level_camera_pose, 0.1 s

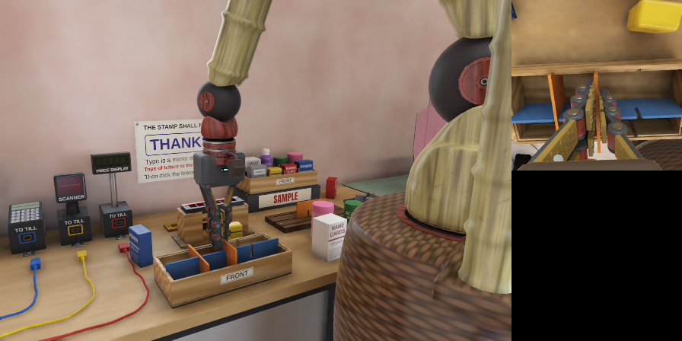R -71 303 704, -1 100 1, 86 0 50, 3. Camera 1179, 0 22 98, 100 -1 0
R482576426499600501586500550003

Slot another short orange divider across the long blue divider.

R482577426500600501586499550000
